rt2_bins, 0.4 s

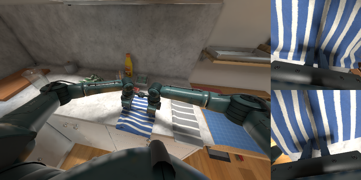R 456 -11 926, 1 0 -100, 100 -10 1, 21. L 471 137 926, 1 0 -100, -100 9 -1, 12. Base. Head 12 42. Camera 110 17 1432, 73 15 -67, 21 -98 0

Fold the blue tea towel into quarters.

0 128 128 128 128 127 128 229 128 128 128 128 128 128 243 128 128 128 128 128
